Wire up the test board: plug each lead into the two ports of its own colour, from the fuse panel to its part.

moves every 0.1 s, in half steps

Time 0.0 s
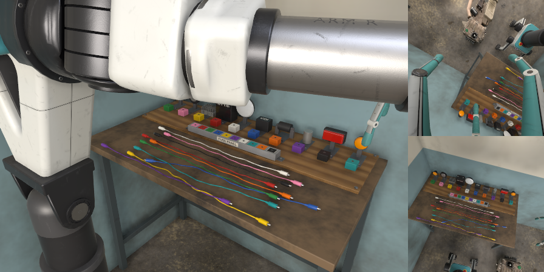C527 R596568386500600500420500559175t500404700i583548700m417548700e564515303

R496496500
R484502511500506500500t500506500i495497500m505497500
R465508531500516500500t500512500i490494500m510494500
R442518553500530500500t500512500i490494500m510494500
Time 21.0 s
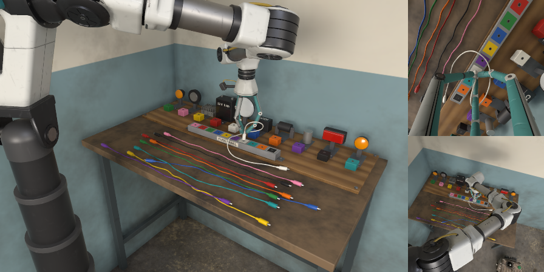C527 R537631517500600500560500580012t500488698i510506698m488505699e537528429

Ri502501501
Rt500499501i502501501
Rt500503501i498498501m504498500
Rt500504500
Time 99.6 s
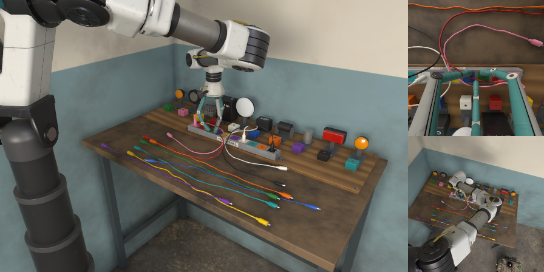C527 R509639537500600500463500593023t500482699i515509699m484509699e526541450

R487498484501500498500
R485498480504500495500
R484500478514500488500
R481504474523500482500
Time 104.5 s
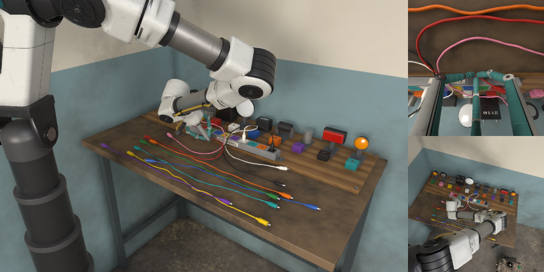C527 R503645530536581546457471585003t500491698i507504698m494504698e528551430

hold
R497484497
R498470495497500501500
R499454493491500507500e519462502
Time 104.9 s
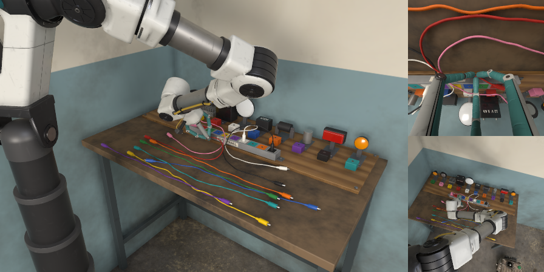C527 R503643529535582546457471585003t500491698i507504698m494504698e528550430

R499446493480500515500
R499442493471502522500
R498444495465502526500
R494446493464500528500
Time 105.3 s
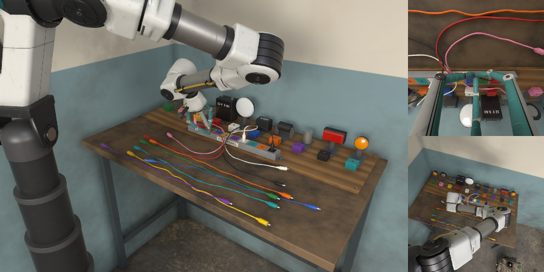C527 R503636528526591533460479589003t500491698i507504698m494504698e531543431

R493450491463500530500
R491456490463500530500
R491464490463500530500
R490472487461500529500
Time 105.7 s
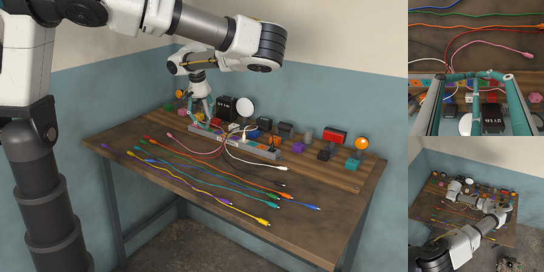C527 R501630525511598514463491592003t500491698i507504698m494504698e533537435

R490480487464500528500
R490486489473500521500
hold
hold
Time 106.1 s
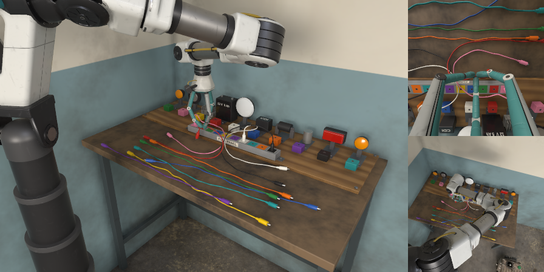C527 R499628523500600500463500593003t500491698i507503698m494503698e532535439

hold
hold
hold
hold
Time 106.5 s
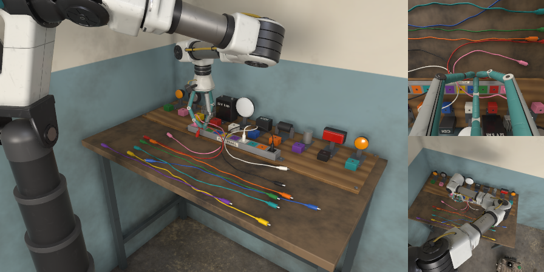C527 R499628523500600500463500593003t500491698i507503698m494503698e532535439

hold
hold
R486496503500498500500
R472496505500494500500
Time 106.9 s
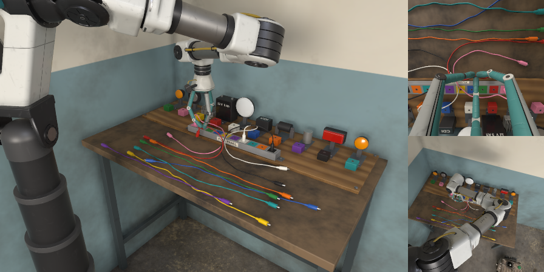C527 R499628523500600500463500593003t500491698i507503698m494503698e532535440

R461498509500490500500
R456502511500488500500
R458510510500486500500
R462518508500484500500
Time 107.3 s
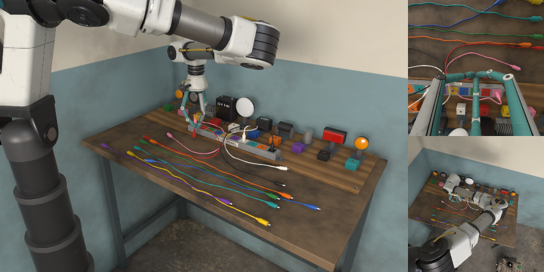C527 R493629525500600500457500590003t500491698i507503698m494503698e530537443

R475526502500482500500
R488534497500480500500
R503536493
R511536490502490501500
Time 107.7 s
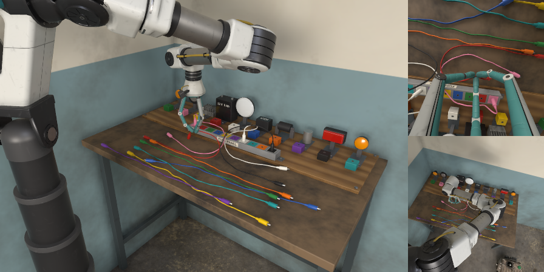C527 R491634525500600500449500586003t500491698i507503698m494503698e529540444

R518534488
R523532486
R525530487
R528530486
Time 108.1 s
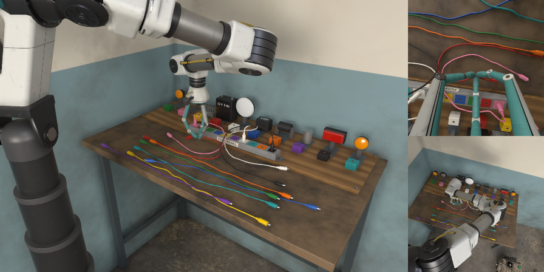C527 R495640523499600500447500585003t500491698i507503698m494503698e529541442

R528530486
R528530486e505498489
R525528487e503498493
R522526490i494497498
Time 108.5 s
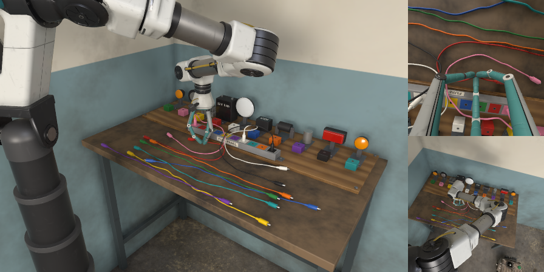C527 R499645521499600500447500585003t500491698i507503698m494503698e530541440

R514518493t500500499i498500500m501499500
Rt500493501i506504501m493504501
Rt500488501i511507501m488507501
Ri511507501m489507501
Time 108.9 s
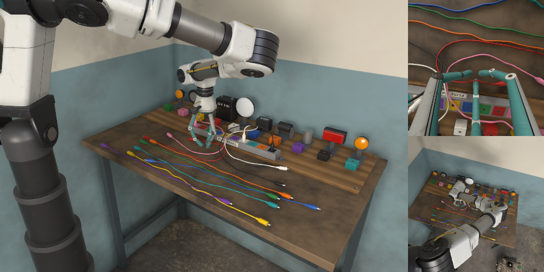C527 R501647521499600500447499585022t500482699i515508699m485508699e530541440

hold
hold
R496494498
R496488498t500502500i498499500m502499500
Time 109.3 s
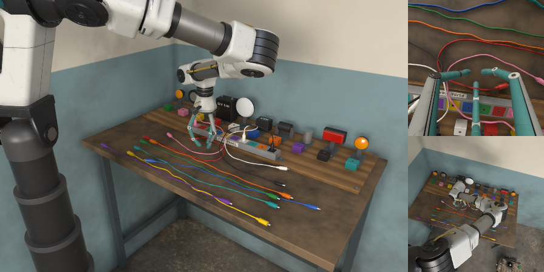C527 R501647521499600500447500585030t500479699i519511699m482511699e530541440

R496472500i496498499m504497499
R495458502500502500500t500506499i492495498m509495498
R494454504500512504500t500500501i500499500m501499500
R493460506502522510500i502501501m497501501
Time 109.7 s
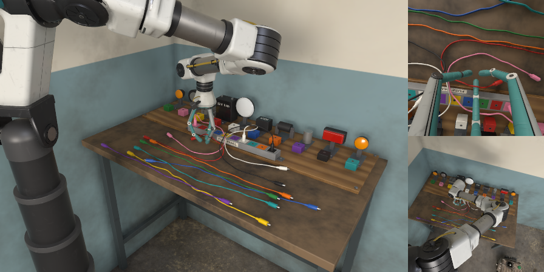C527 R500642521498600500450499587020t500482699i514508698m487508699e531539439

R492470508505532513500
R491478505506538516500t500499500
R491484507505542518500
R491486507505544518500
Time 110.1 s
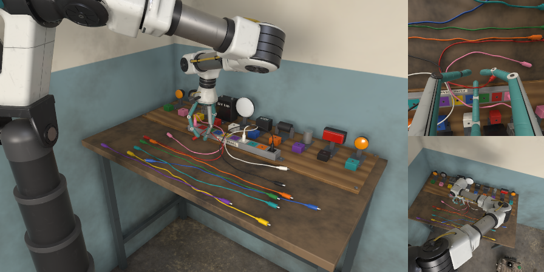C527 R499638523491599504469493595025t500480700i516509699m483509699e532538437

R490490509505544518500
R490492509505544518500
R487496510505542518500
R486496512507542518500
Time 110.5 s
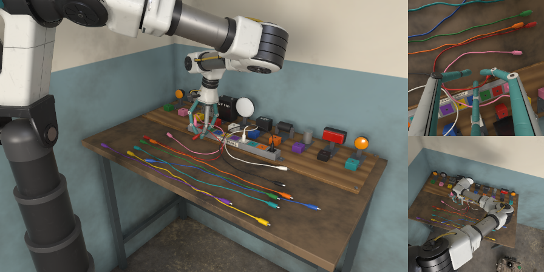C527 R497637525483598510493488599025t500480700i516509699m483509699e533537434

R484500511507544518500
R486500512505542518500
R488498508505530513500
R492498503
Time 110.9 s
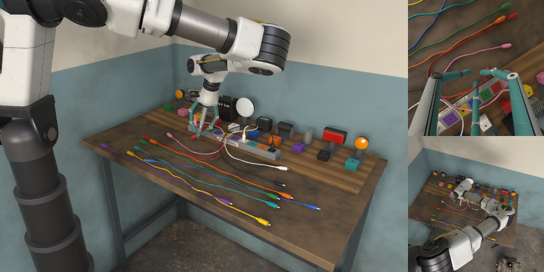C527 R495638527477596517514486598025t500480700i516509699m483509699e534537431

hold
hold
R498498499500502500500
hold
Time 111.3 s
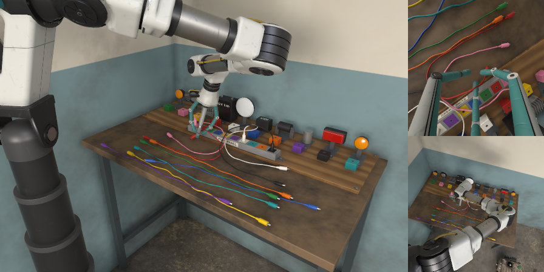C527 R494638527477595518516485598025t500480700i516509699m483509699e534537430

hold
hold
R495500491496488494500
R494504484495476487500
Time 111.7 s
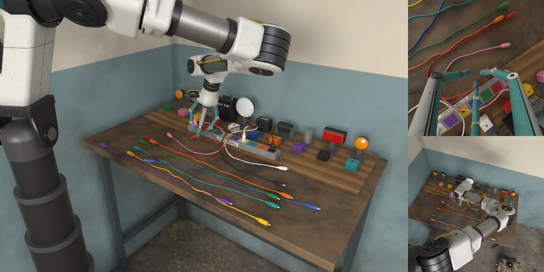C527 R495638527477596517514486598025t500480700i516509699m483509699e534537430

R493508480493466482500
R494510478492462479500e495502522
R497512477492460479500
R496514479492460479500
